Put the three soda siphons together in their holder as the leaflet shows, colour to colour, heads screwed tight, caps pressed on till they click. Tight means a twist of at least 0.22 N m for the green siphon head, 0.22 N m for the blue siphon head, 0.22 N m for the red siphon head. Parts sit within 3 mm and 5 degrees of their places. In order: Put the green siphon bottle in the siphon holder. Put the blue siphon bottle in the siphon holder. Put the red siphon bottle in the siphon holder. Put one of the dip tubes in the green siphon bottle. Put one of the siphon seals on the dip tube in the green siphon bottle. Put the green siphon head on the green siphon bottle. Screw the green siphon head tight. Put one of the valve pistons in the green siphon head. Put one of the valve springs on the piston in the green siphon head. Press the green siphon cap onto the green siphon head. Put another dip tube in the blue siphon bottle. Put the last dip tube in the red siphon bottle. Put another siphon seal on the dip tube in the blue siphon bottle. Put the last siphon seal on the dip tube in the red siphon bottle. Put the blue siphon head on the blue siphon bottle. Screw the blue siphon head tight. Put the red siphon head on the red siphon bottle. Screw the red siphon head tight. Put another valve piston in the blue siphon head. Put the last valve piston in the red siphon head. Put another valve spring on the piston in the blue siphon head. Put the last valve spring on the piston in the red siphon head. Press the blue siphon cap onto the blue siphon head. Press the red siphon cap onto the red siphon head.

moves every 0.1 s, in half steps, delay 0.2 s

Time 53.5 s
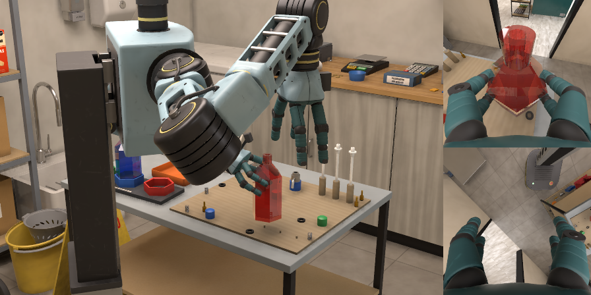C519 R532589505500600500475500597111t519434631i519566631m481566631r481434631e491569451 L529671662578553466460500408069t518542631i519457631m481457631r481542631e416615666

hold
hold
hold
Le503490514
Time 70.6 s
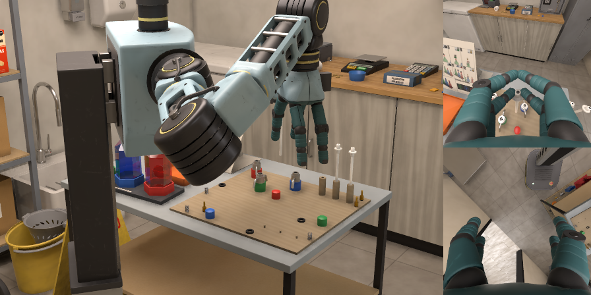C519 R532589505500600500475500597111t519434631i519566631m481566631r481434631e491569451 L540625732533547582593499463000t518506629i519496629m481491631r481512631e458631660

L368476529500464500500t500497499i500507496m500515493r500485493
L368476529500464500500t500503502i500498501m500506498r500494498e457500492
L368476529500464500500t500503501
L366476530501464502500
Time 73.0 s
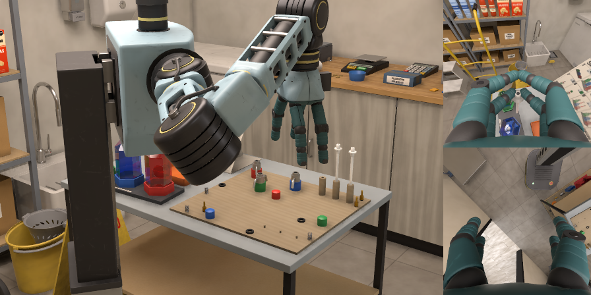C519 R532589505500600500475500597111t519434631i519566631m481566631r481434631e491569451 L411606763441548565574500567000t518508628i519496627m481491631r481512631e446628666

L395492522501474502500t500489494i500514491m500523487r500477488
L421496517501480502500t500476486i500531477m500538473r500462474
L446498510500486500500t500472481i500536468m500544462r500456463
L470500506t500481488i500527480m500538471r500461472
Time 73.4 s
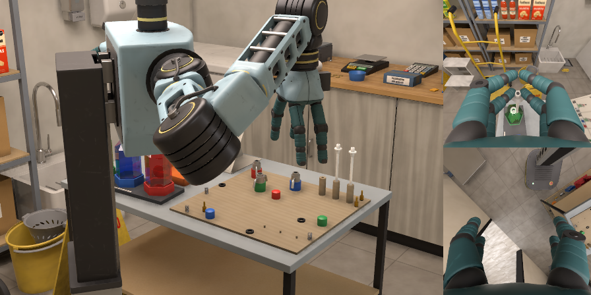C519 R532589505500600500475500597111t519434631i519566631m481566631r481434631e491569451 L390605767430547553560500580000t518507627i519497626m481491631r481512631e441620676

L484498502t500487493i500519488m500531480r500469481
L492500501501498502500t500493497i500511494m500523487r500477488
Lt500499500i500502499m500514493r500486494
Lt500505503i500493504m500505498r500495499
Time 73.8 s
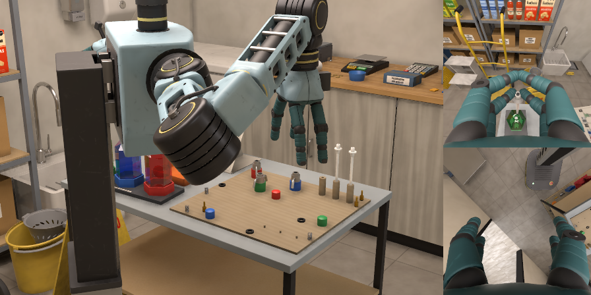C519 R532589505500600500475500597111t519434631i519566631m481566631r481434631e491569451 L386605768428548550557500582000t518507627i519497626m481492631r481512631e441619678

Lt500505502i500494503r500494498
L499498498
Lt500490494i500515491m500523487r500477488
Lt500477486i500531477m500537473r500462474
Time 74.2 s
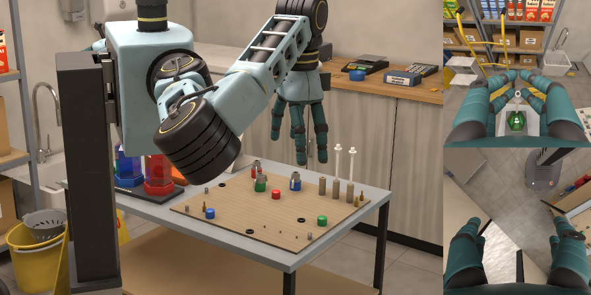C519 R532589505500600500475500597111t519434631i519566631m481566631r481434631e491569451 L386605769427547550557500582004t518512630i519491629m481490632r481513632e440619678

Lt500473482i500536469m500544463r500456464
Lt500480488i500527479m500538471r500462472
Lt500487494i500519488m500525483r500476484
Lt500493497i500511494m500516490r500484491
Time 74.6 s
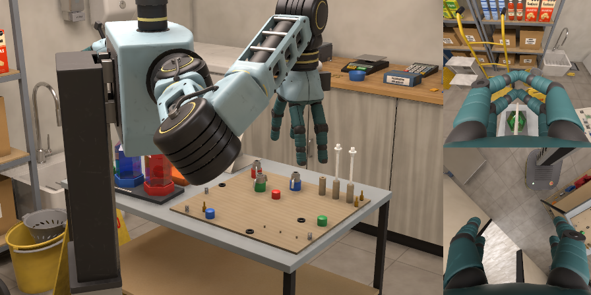C519 R532589505500600500475500597111t519434631i519566631m481566631r481434631e491569451 L386605768427547550557500582000t518507627i519498625m481497629r481506629e440619678

Lt500510504i500488505m500497502r500502502
L501500497i500488505r500502502
Lm500497502
Lm500499501r500499501
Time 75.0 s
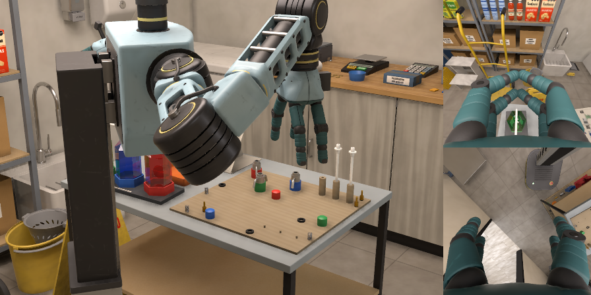C519 R532589505500600500475500597111t519434631i519566631m481566631r481434631e491569451 L386605768427547550557500582001t518511629i519494627m481495630r481508630e440619678

Lt500500501i500498501r500498500
Lt500503500i500496500m500499499r500501499
Lt500490495i500515492m500518490r500483490
Lt500478488i500532480m500533476r500468477
Lt500471482i500540468m500540464r500461465
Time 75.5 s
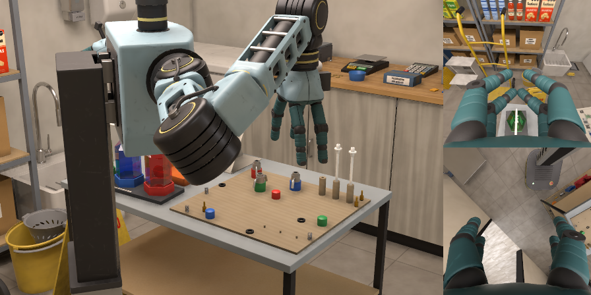C519 R532589505500600500475500597111t519434631i519566631m481566631r481434631e491569451 L386605768427547550557500582013t518516630i519487630m481494630r481507630e441619677

Lt500480487i500528477m500538465r500462466
Lt500486492i500520485m500531474r500469475
Lt500492496i500512492m500524482r500476483
Lt500498499i500504498m500515490r500485490
Lt500505502i500495502m500506496r500494496
Lt500510504i500487505m500498500r500502500
Lm500498500r500502500
Lt500498499i500501499m500508495r500493495
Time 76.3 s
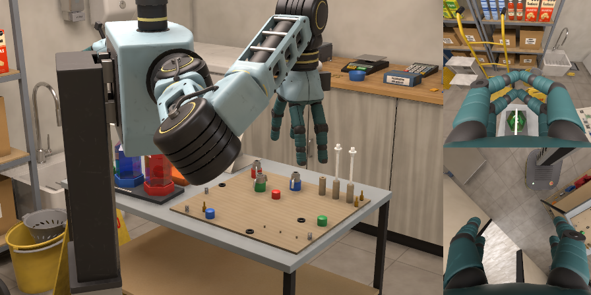C519 R532589505500600500475500597111t519434631i519566631m481566631r481434631e491569451 L386605768427547550557500582000t518510627i519497625m481495629r481506629e441619677

Lt500482491i500523486m500524482r500476483
Lt500471482i500537471m500535467r500465468
Lt500478486i500530476
Lt500486493i500519487m500526478r500474479
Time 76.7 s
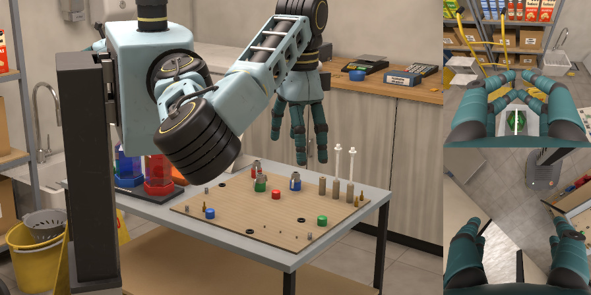C519 R532589505500600500475500597111t519434631i519566631m481566631r481434631e491569451 L386605768427547550557500582000t518508626i519498624m481496627r481506627e441619677

Lt500492497i500511494m500519486r500481487
Lt500498500i500503499m500511493r500489493
Lt500504502i500495503m500502499r500498499
Lt500509504i500487506m500495503r500505503
hold
Lt500499500i500501500m500506497r500495498
Lt500482491i500524486m500525483r500476484
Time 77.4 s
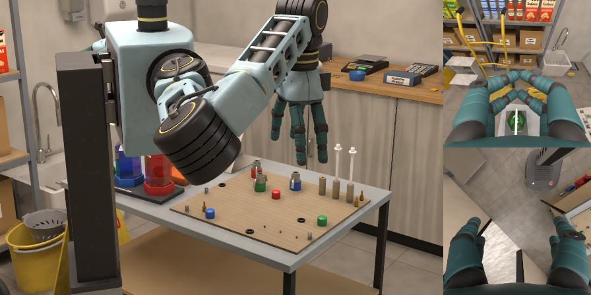C519 R532589505500600500475500597111t519434631i519566631m481566631r481434631e491569451 L386605768427547550557500582007t518514629i519491627m481493628r481508628e441619677

Lt501472482i500537470m500537467r500463468
Lt500478486i500530476m500533470r500466470
Lt500485491i500521484m500528477r500472477
Lt500491495i500513492m500520485r500479485
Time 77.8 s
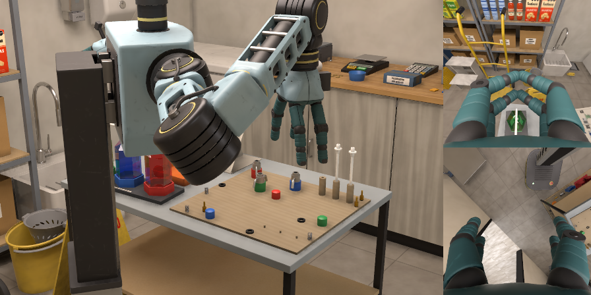C519 R532589505500600500475500597111t519434631i519566631m481566631r481434631e491569451 L386605768427547550557500582000t518509626i519499623m481496626r481506626e441619677

Lt500497499i500505497m500512492r500487492
Lt500503502i500496502m500504498r500496498
Lt500509504i500487506m500495503r500505503
hold
Lt500502501i500497502m500502500r500498500
Lt500485492i500520488m500521486r500478486
Lt500473485i500535474m500535471r500464471
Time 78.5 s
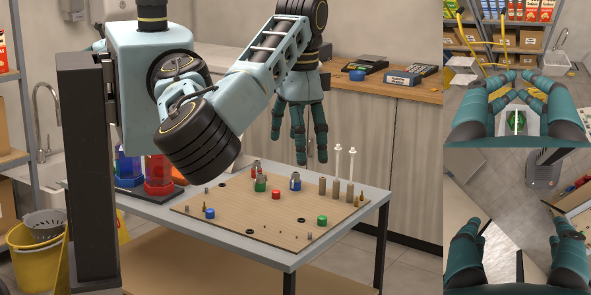C519 R532589505500600500475500597111t519434631i519566631m481566631r481434631e491569451 L386605768427547550557500582012t518517630i519488628m481492628r481510629e441619677

Lt500476485i500533474m500534469r500466469
Lt500485491i500521484m500528477r500472477
Lt500491495i500513492m500521485r500479485
Lt500497499i500505497m500513492r500487492
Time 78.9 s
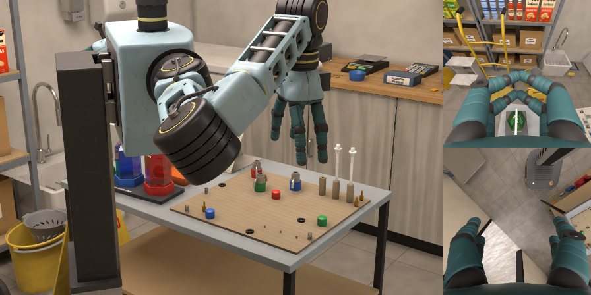C519 R532589505500600500475500597111t519434631i519566631m481566631r481434631e491569451 L386605768427547550557500582000t518509626i519498624m481496626r481506627e441619677

Lt500503502i500496502m500504498r500496498
Lt500509504i500487506m500495503r500505503
hold
Lt500497498i500504498m500508495r500491495
Lt500481489i500525483m500527480r500473480
Lt500472483i500536471m500535468r500464468
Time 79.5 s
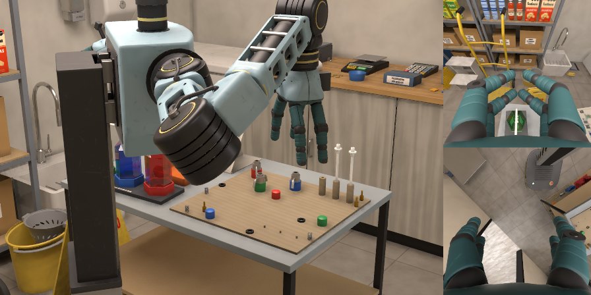C519 R532589505500600500475500597111t519434631i519566631m481566631r481434631e491569451 L386605768427547550557500582012t518516630i519489628m481492628r481510629e441619677

Lt500481488i500526479m500531472r500469472
Lt500488494i500517488m500524481r500476481
Lt500494498i500509495m500516489r500483489
Lt500500501i500501500m500509495r500491495
Lt500506503i500492504m500500501r500499500
Lt500510504i500487506m500495503r500505503
Lt500506502i500492503m500499501r500501501
Lt501489495i500514492m500517489r500483489
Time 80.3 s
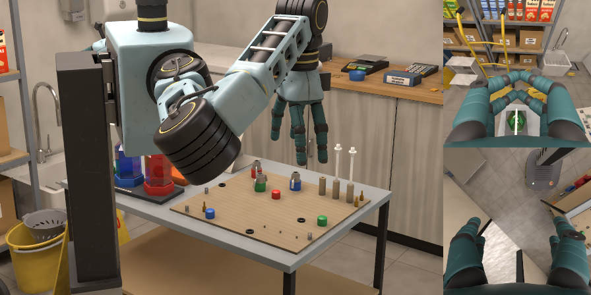C519 R532589505500600500475500597111t519434631i519566631m481566631r481434631e491569451 L386605768427547550557500582001t518512628i519495625m481494627r481507627e441619677

Lt501475486i500532476m500532473r500467474
Lt500474484i500534473m500533469r500467470
Lt500482489i500524481m500530473r500470474
Lt500488494i500516489m500523482r500476482
